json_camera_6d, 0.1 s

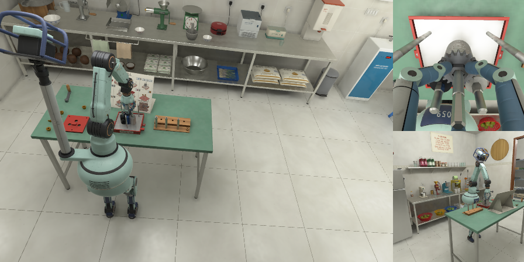R -505 -157 1868, -11 68 73, 86 44 -27, 24, tips 0 -19 146, 16 10 146, -19 11 146. Base. Camera 1437, 11 -68 -73
{"arm": {"position": [-0.505, -0.157, 1.868], "rotation": [0.503, -0.591, 0.631, 0.857, 0.437, -0.274], "gripper": 0.024, "thumb": [0.000, -0.019, 0.146], "index": [0.016, 0.010, 0.146], "middle": [-0.019, 0.011, 0.146]}, "base": [0.000, 0.000, 0.000]}

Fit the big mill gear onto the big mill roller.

{"arm": {"position": [-0.505, -0.157, 1.868], "rotation": [0.503, -0.590, 0.631, 0.857, 0.437, -0.274], "gripper": 0.030, "thumb": [0.000, -0.022, 0.146], "index": [0.018, 0.011, 0.146], "middle": [-0.020, 0.012, 0.146]}, "base": [0.000, 0.000, 0.000]}
